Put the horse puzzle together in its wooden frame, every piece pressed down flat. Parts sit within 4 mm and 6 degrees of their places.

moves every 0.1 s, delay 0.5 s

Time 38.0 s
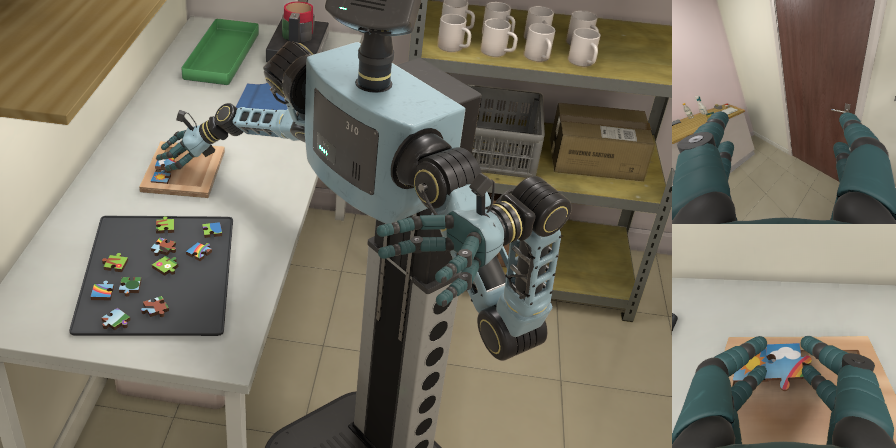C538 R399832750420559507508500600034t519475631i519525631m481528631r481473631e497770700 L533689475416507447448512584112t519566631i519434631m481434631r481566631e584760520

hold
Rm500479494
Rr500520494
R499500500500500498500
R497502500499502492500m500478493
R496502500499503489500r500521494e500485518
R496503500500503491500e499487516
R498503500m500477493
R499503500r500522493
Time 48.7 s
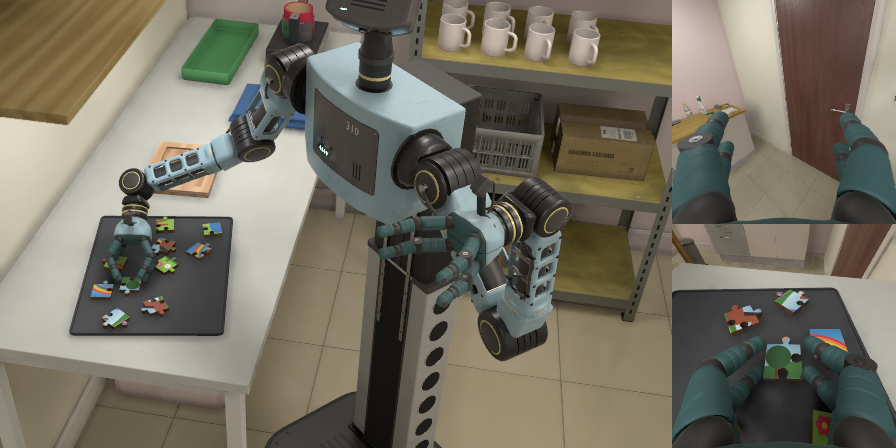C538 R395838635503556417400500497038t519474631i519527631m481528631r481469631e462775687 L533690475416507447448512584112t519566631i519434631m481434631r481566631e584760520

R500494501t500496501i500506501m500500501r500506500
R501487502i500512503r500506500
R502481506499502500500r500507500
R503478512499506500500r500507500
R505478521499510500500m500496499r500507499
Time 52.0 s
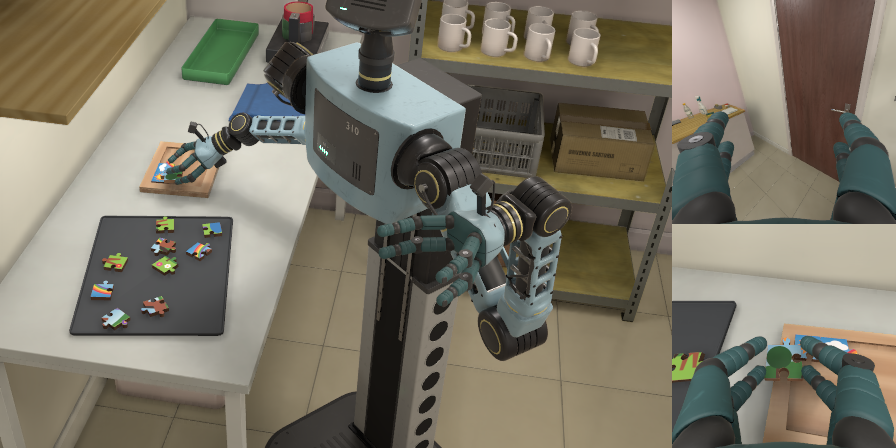C538 R408829732417556498497500600034t519475631i519525631m481527631r481472631e513769694 L533689475416507447448512584112t519566631i519434631m481434631r481566631e584760520

Rm500482495r500518495
Rm500481495r500519495
hold
hold
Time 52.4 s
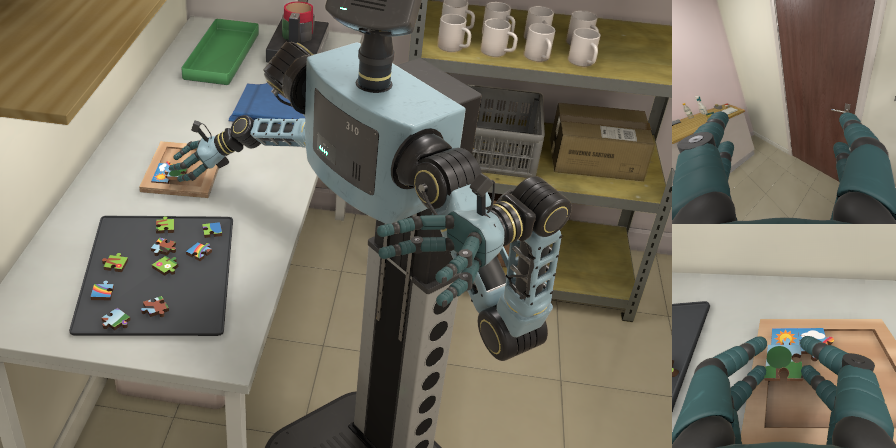C538 R409831738417556507508500600034t519475631i519525631m481527631r481472632e511770693 L533689475416507447448512584112t519566631i519434631m481434631r481566631e584760520

R499502501499499497500m500480494r500520494
R499504502499497494500
R499504502
R500504502m500479494r500521493
R500503500
R500503500
R500503499m500478493r500521493
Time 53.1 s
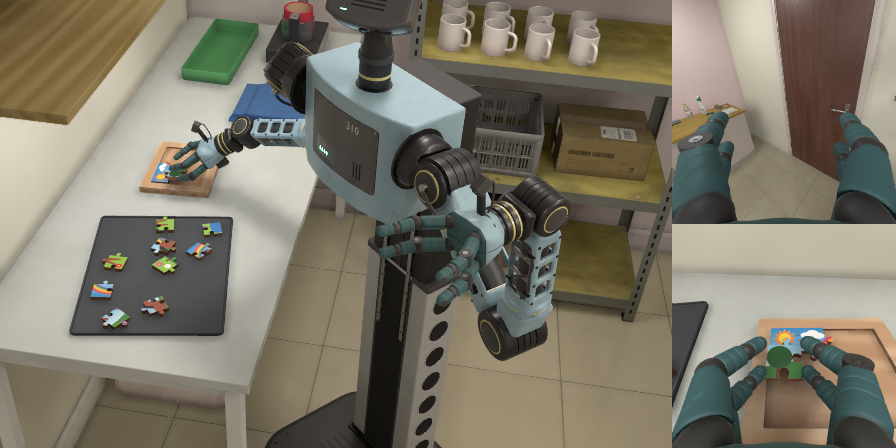C538 R409831738418556507508500600034t519475631i519525631m481527631r481472632e511770694 L533690475416507447448512584112t519566631i519434631m481434631r481566631e584760520

R500503500r500522493
Rm500477493
hold
Rr500523493
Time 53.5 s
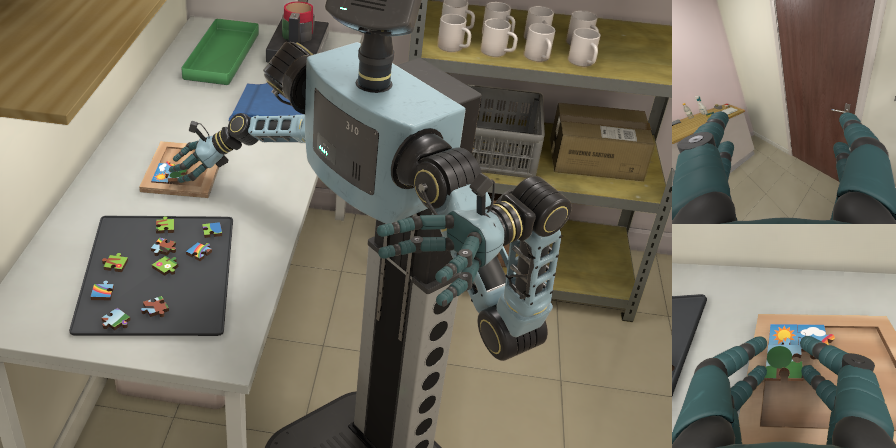C538 R409833739420560504506500600034t519475631i519525631m481527631r481473631e510769696 L533689475416507447448512584112t519566631i519434631m481434631r481566631e584760520

hold
Rm500476492
Rr500523492
R499500500500500499500t500487500i500513500m500488496r500511496
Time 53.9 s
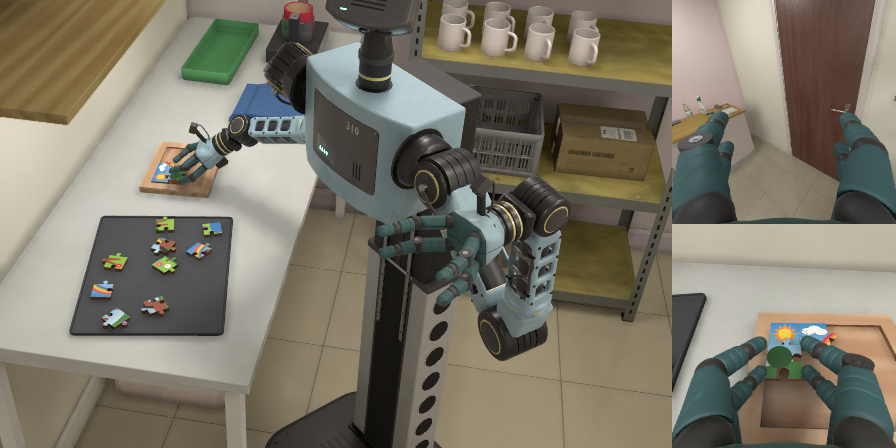C538 R409834738420560504506500600034t519475631i519525631m481527631r481473631e509769696 L533689475416507447448512584112t519566631i519434631m481434631r481566631e584760520

R498500499m500491496r500509496
Rm500493497r500507497
R498500500499500499500t500496500m500494498r500505498
R499500500m500496498r500503498
Rm500498499r500502499
Ri500501500m500500499r500500499
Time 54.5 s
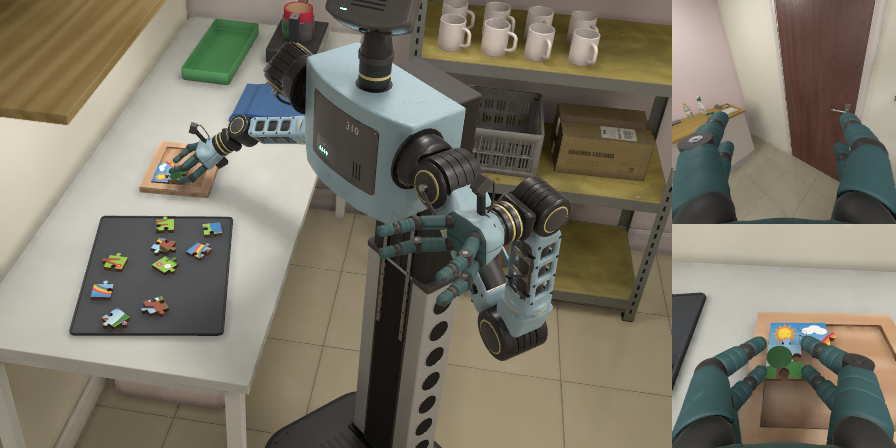C538 R409834738420560504506500600038t519472631i519527631m481527631r481473631e509769696 L533689475416507447448512584112t519566631i519434631m481434631r481566631e584760520

R500499500m500501500r500499500
Rm500503501r500497501
Rm500504501r500496501
Rm500506501r500494501
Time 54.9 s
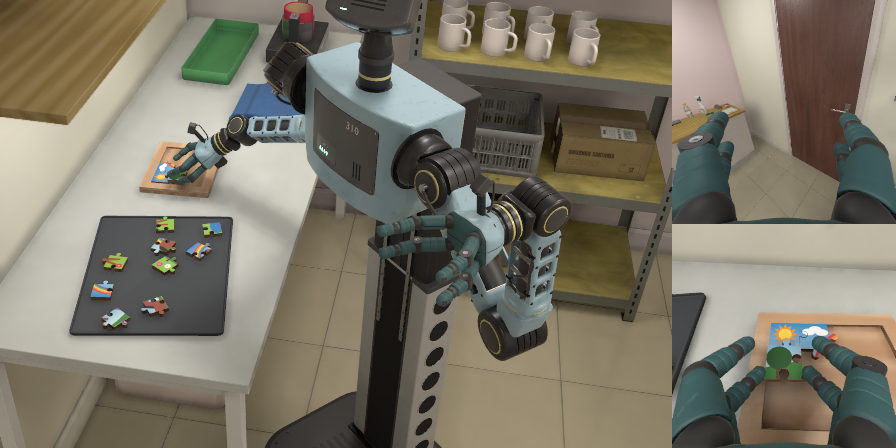C538 R408834738421561504506501600059t519462631i519537631m481528630r481471630e509769697 L533689475416507447448512584112t519566631i519434631m481434631r481566631e584760520

Rm500507501r500494501
hold
Rr500497500
R499499502501500500500r500498500
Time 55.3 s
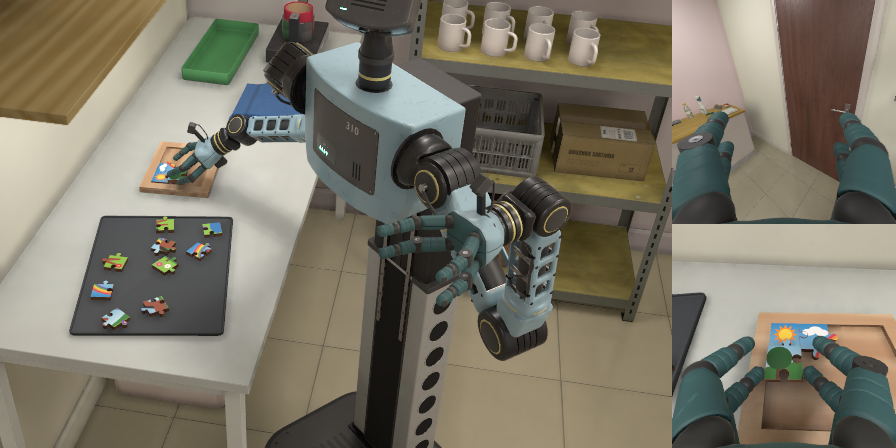C538 R408834738421562504505501600060t519462631i519538631m481530630r481470630e509769697 L533689475416507447448512584112t519566631i519434631m481434631r481566631e584760520

R496497509502500500500e496496507
R492495518504500500500
R490496526505500499500
R489500527505500499500
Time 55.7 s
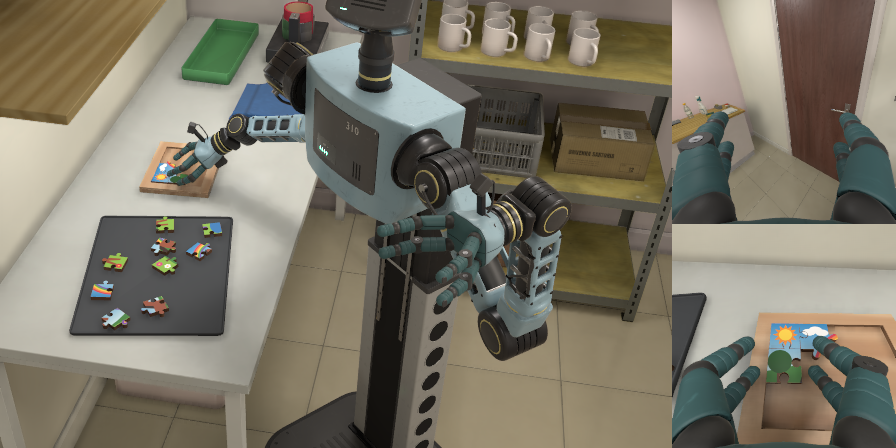C538 R408834738421562504506501600060t519462631i519538631m481536631r481464631e509769697 L533689475416507447448512584112t519566631i519434631m481434631r481566631e584760520

R491505521
R494509511
R497508504
hold
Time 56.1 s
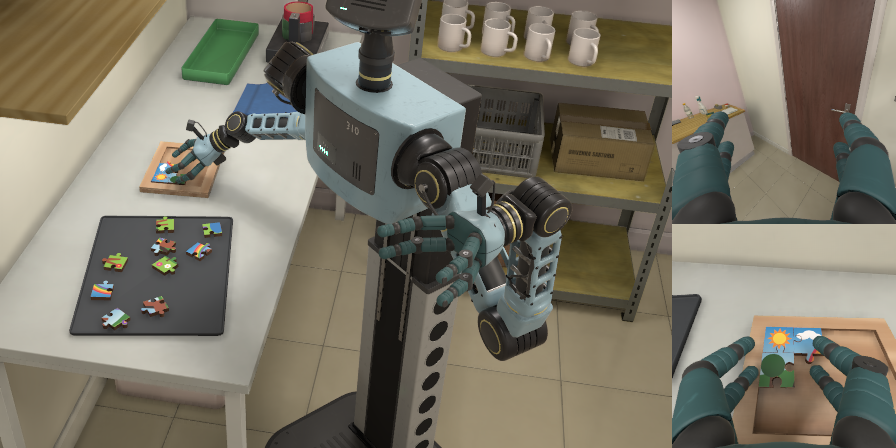C538 R407833741421561505505498600060t519462631i519538631m481538631r481462631e508768698 L534690475416507447448512584112t519566631i519434631m481434631r481566631e584760520

hold
hold
hold
R500498501498500500500
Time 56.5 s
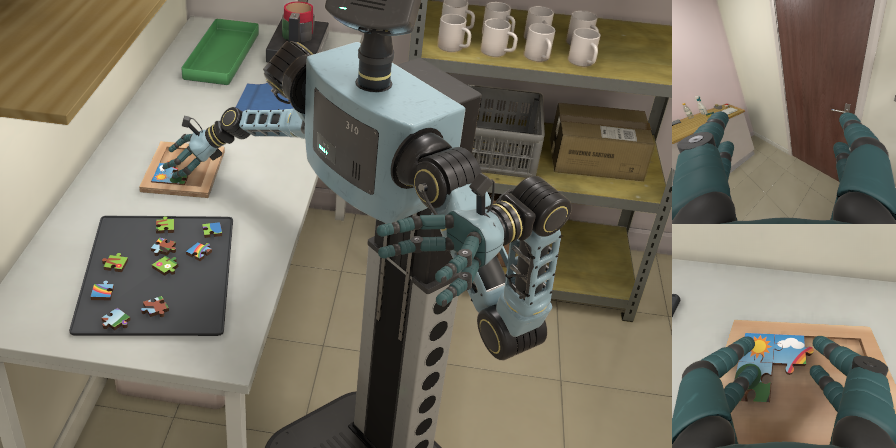C538 R404834747421561507505495600060t519462631i519538631m481538631r481462631e502768701 L533689475416507447448512584112t519566631i519434631m481434631r481566631e584760520

R500491502496500500500r500500501
R500480502496500500500
R500472501
R501471500
R500475499
